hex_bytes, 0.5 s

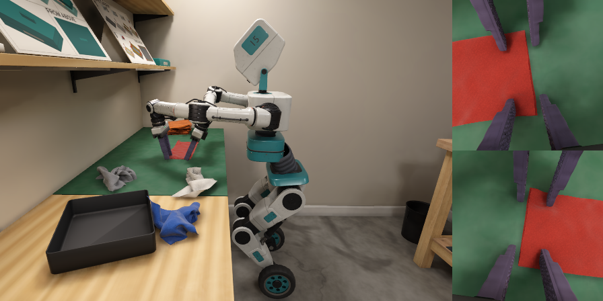R -188 425 1220, -40 91 9, 6 -7 100, 38. L -291 427 1227, 20 98 6, -7 7 -100, 39. Base. Camera 443, 1 31 95, 100 -2 0

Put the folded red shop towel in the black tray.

7FB83F8257F081780BCA97F77BD814800800800CB6800800800
